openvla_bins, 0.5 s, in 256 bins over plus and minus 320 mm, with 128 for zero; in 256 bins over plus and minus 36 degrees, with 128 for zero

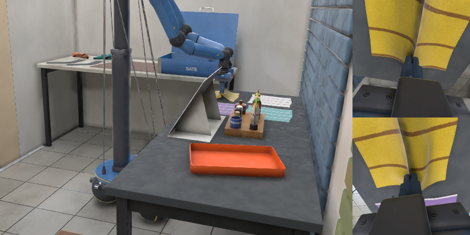R 285 -160 2348, -3 96 29, 97 10 -23, 2. L 331 -212 2520, -4 96 29, -97 -10 22, 3. Base. Camera 568, 4 -96 -29

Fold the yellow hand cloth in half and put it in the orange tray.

128 128 128 128 128 128 2 128 128 128 128 128 128 2 128 128 128
